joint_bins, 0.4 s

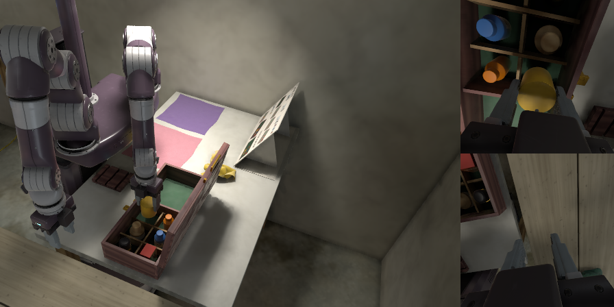R joints 63 13 22 126 -1 18 -63, 185 -437 243, 0 -1 -100, 1 -100 1, 42. L joints -59 42 33 86 0 18 -31, 265 -146 106, 1 0 -100, -100 0 -1, 54. Torso joints 825. Base. Camera 718 -823 1060, -20 73 -66, 93 35 11

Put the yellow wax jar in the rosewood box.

128 128 128 128 128 128 128 114 128 129 128 127 128 127 128 127 128 128 128 128
